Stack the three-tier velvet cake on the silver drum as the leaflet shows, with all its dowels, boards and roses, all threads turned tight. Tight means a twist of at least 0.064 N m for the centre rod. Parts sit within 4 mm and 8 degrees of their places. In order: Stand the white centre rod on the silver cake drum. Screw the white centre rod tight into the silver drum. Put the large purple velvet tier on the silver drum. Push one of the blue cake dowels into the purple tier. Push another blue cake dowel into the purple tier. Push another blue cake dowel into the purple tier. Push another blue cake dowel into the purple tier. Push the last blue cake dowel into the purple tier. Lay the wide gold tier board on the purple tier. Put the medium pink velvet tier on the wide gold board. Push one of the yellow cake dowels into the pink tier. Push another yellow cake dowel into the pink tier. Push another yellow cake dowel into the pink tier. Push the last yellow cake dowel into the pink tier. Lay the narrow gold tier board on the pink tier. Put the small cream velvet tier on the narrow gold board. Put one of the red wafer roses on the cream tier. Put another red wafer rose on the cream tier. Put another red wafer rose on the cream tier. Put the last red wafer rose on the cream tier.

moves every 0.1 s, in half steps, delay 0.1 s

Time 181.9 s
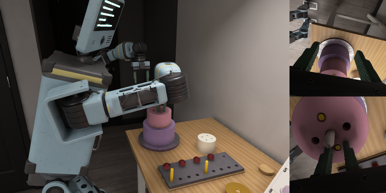C519 R518602497499600498600501508023e523546422 L491581563504599485596501528070e425546609

R502478463502506500500
R506496431500512500500e505490429
R507514410500516500500e504498413
R506524405500518500500e501506408
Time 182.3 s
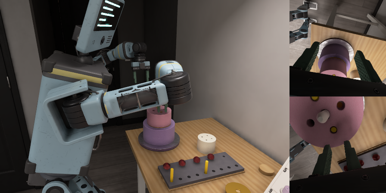C519 R519601484500600499600500500026e524545409 L491581563504599485596501528070e425546609

R506528403500518500500
R506528405500518500500
R506528403498518502500
R508528402498518502500
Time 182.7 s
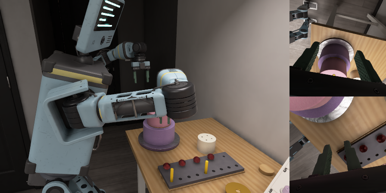C519 R520608463499600499599501486026e521549387 L491581563504599485596501528070e425546609

R508528402500518500500e469518402
R506528403500518500500e462514408
R506528403498518500500e456518411
R506528405498518500500e451522414
